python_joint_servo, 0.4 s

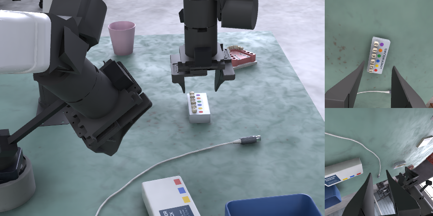R joints 68 -28 138 29 101 44, 168 -38 961, 41 52 -75, -42 84 35, 30. L joints 26 11 108 61 91 -69, 348 207 918, 2 2 -100, 100 -9 2, 58. Camera 195 -675 1359, 8 87 -48, 99 -11 -3
right.servo_j([1.183, -0.490, 2.414, 0.511, 1.754, 0.772])
right.gripper.move(0.030)
left.servo_j([0.460, 0.184, 1.881, 1.064, 1.594, -1.198])
left.gripper.move(0.058)

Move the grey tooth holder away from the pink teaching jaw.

left.servo_j([0.445, 0.193, 1.969, 0.966, 1.583, -1.213])
